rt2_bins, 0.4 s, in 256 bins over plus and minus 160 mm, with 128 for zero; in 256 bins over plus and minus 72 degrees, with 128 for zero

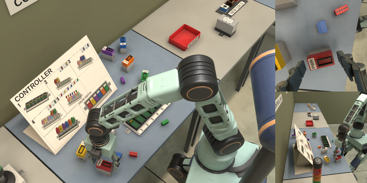R 404 168 78, 0 0 -100, -100 -3 0, 76. Base. Camera 101 604 1167, 23 -58 -79, -93 -37 0

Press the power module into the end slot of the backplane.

0 128 128 114 128 128 128 188 128 128 128
